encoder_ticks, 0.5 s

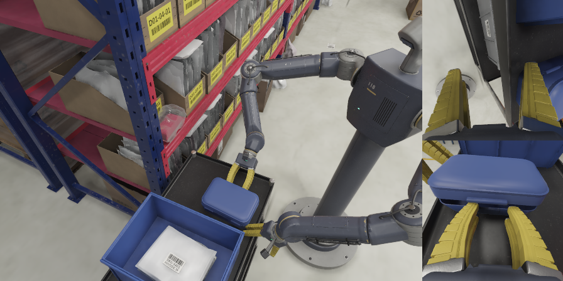R joints 79 39 -116 102 1 -34 -70, 688 -103 892, 70 51 -50, 56 -82 -6, 56. L joints 87 28 -120 76 -89 41 67, 722 141 848, 23 -34 -91, 51 -75 41, 110. Camera 1116 501 1959, -31 -62 -72, -89 45 -1
2944,2487,732,3212,2060,1659,1249,56,3043,2361,680,2913,1040,2516,2808,110

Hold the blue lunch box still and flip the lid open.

3005,2491,715,3169,2033,1854,1210,56,3043,2359,680,2914,1038,2516,2811,110
